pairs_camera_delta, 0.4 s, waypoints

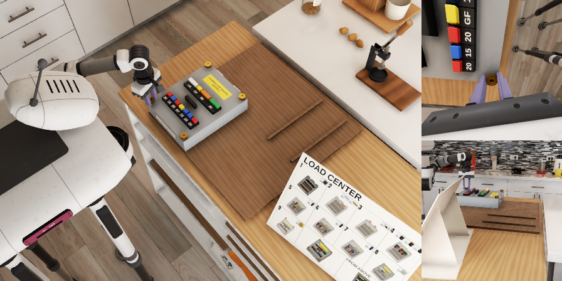R -217 -148 1757, 7 55 84, -55 72 -42, 24. Base. Camera 1476, -6 -54 -84

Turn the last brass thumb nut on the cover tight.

position x=+0 y=+0 z=+0 rotation rx=+3.9 ry=+30.8 rz=+47.0 grip=-24
